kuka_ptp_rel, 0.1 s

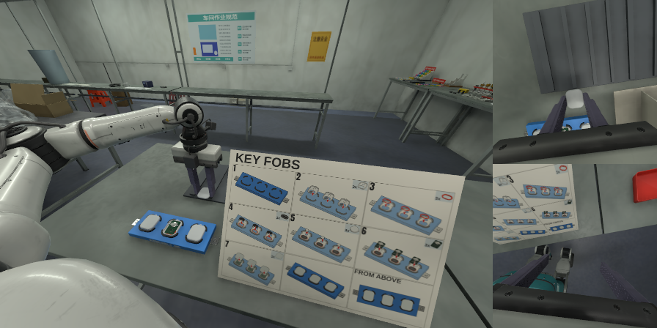R joints 130 51 -87 119 -50 106 -106, 300 -200 1072, 0 0 -100, 0 -100 0, 128. L joints 91 74 -83 110 -87 97 55, 409 372 883, 0 0 -100, 32 -95 0, 41. Torso joints 275. Base. Camera 145 47 1262, 70 44 -57, 53 -85 0

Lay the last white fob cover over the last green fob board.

L: PTP_REL {A1 -0.30, A2 4.32, A3 0.69, A4 5.16, A5 0.78, A6 0.03, A7 0.88}
L: GRIP(39.5)
